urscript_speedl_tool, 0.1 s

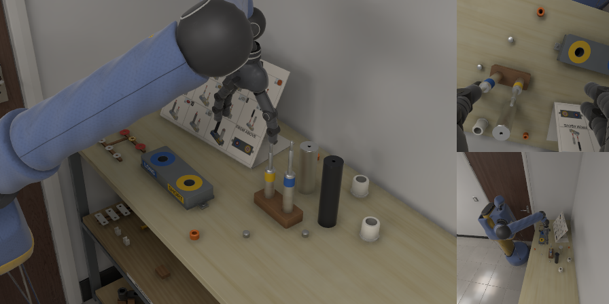R 42 848 1348, -1 100 0, -74 -1 67, 141, tips 0 -83 177, 15 81 179, -15 81 179. Base. Camera 1114, 0 57 82, 100 0 0

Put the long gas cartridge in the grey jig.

speedl(in_tool([-0.015, -0.063, -0.030, 0.05, -0.04, -0.67]), a=5)
rq_move(44)
set_thumb([0.000, 0.026, 0.001])
set_index([0.000, -0.048, 0.001])
set_middle([0.000, -0.048, 0.001])
set_base([0.000, 0.000, 0.00])
